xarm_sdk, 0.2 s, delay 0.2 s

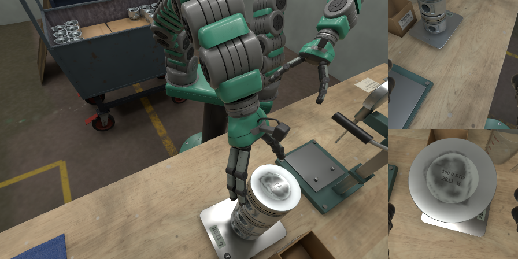R 721 161 283, 32 45 -84, 82 -57 1, 126, tips 0 -75 145, 12 74 146, -12 74 146. L 397 258 275, 70 -31 -64, -41 -91 0, 126, tips 0 75 145, 12 -74 147, -12 -74 147. Camera 946 67 665, -62 -14 -77, -24 97 2
right.set_servo_cartesian([720.6, 161.4, 282.9, 179.0, -33.3, 56.1])
right.set_gripper_position(850)
right.move_thumb(0.0, -75.0, 145.5)
right.move_index(11.5, 73.9, 146.4)
right.move_middle(-11.5, 74.4, 146.3)
left.set_servo_cartesian([396.7, 257.6, 275.5, 180.0, -49.9, -24.2])
left.set_gripper_position(850)
left.move_thumb(0.0, 75.1, 145.4)
left.move_index(11.5, -74.1, 146.5)
left.move_middle(-11.5, -74.1, 146.5)

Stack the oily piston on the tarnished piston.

right.set_servo_cartesian([678.1, 103.9, 311.4, 179.1, -32.9, 56.2])
right.move_thumb(0.0, -75.0, 145.6)
right.move_index(11.5, 73.7, 146.6)
right.move_middle(-11.5, 74.3, 146.5)
left.set_servo_cartesian([396.7, 257.7, 275.6, 180.0, -49.9, -24.2])
